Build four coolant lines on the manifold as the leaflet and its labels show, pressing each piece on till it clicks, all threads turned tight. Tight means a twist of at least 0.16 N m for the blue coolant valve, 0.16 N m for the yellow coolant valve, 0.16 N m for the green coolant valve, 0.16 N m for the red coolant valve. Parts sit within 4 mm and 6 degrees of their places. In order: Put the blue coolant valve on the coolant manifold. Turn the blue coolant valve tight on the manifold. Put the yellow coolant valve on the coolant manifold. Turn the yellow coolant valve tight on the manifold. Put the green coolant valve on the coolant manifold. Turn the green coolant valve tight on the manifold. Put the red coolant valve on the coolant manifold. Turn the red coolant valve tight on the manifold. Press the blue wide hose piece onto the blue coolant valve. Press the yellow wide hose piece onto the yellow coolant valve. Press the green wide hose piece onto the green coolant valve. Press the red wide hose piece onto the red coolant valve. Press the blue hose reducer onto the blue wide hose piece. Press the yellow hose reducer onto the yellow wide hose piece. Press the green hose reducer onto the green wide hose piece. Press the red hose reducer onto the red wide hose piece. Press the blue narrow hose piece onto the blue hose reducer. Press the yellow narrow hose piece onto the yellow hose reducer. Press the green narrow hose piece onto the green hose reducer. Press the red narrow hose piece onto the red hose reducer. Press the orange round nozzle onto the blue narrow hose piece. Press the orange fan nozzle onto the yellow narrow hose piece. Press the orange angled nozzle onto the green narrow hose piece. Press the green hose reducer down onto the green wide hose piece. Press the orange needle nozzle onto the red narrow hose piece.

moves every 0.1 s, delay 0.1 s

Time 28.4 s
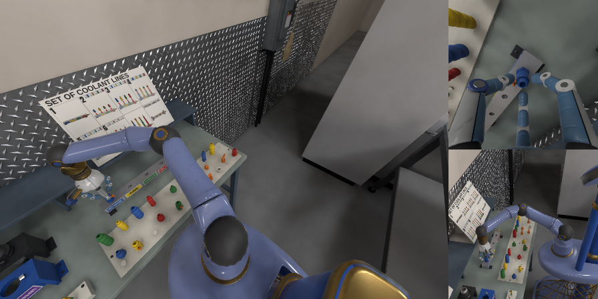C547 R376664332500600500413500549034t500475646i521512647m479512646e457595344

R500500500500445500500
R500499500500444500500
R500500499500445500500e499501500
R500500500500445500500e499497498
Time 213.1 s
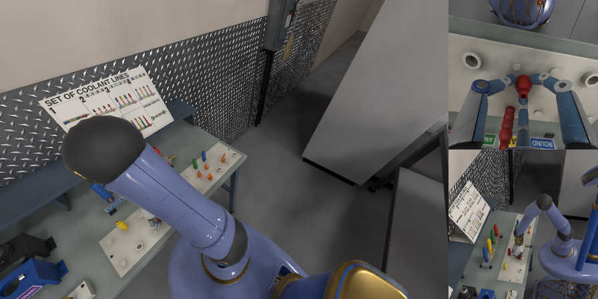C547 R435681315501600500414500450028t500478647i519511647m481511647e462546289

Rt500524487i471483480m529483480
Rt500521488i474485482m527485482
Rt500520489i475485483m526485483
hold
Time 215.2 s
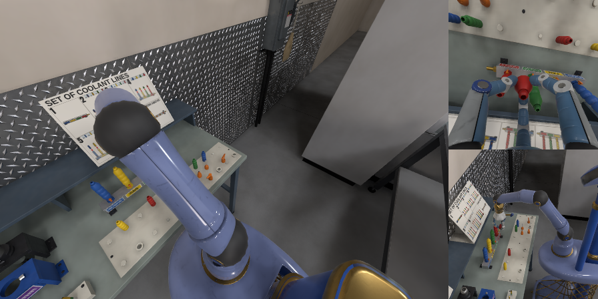C547 R422638369501600500414500449024t500481645i517510645m482510645e463549304

R492485535
R495491523
R498496511
hold
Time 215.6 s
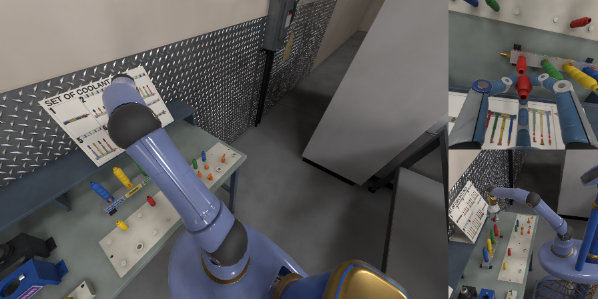C547 R418632384501600500414500449024t500481645i517510645m482510645e459557315

hold
hold
hold
R500508500
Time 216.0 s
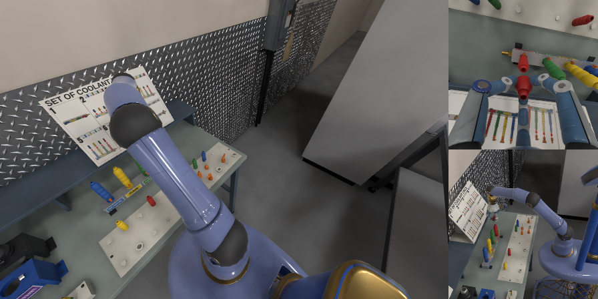C547 R418632385500600500414500449024t500481645i517510645m482510645e459558315

R501517499500500499500
R501526499
R501530499
R500525499
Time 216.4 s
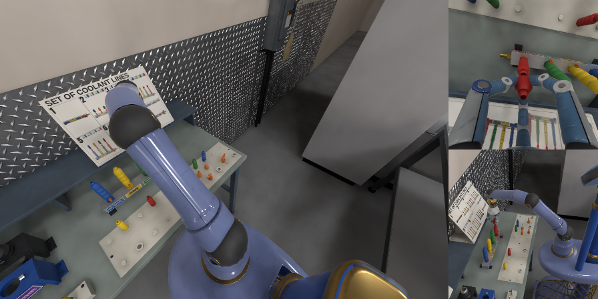C547 R418640385501600500414501449024t500481645i517510645m482510645e458559316

R500518500e494506500
R500513500i475483483m527486483
R500512500
R500512500
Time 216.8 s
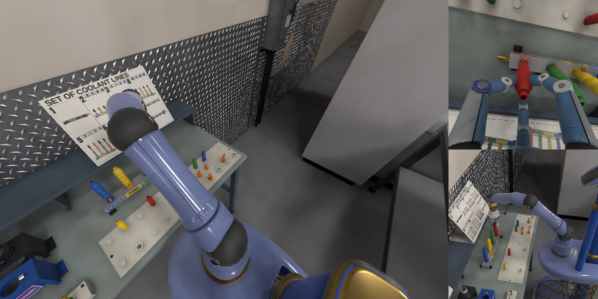C547 R418646385501600500414501449024t500481645i517510645m483510645e456561317

R500515500t500521489i474483482m528486482
R500515500t500523487i471484480m529483480
Rt500525486i469483478m530482478
Rt500526485i468482477m531482477
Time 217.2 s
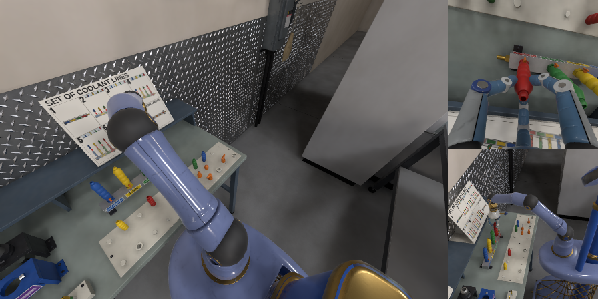C547 R418647385501600501414501449023t500481645i517510644m483510644e455561317

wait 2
R500508500
R500504500t500520490i475486485m525485485
R499503500t500507497i491495496m509495496
R500502500t500499500i499500500m501500500
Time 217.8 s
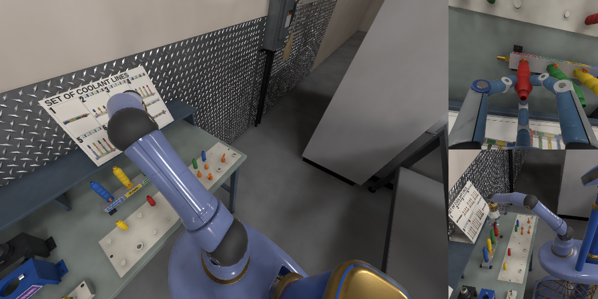C547 R418647385501600501414501449023t500481645i517510645m483510645e456561317

Rt500499500i501500500m499500500
Rt500499500i501501500m499501500
Rt500498500i501501500m499501500
R500500500t500494500i504503500m496503500
